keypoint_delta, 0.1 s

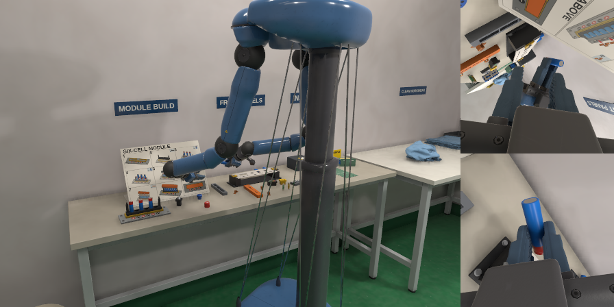R -19 515 1767, -47 54 69, 11 -75 66, 17. L -160 518 1590, 52 36 78, -43 -67 60, 33. Base. Camera 645, 0 25 97, 100 1 0

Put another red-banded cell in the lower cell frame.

R486518460462464497453464481 L518513517507466503510470511 B500500500
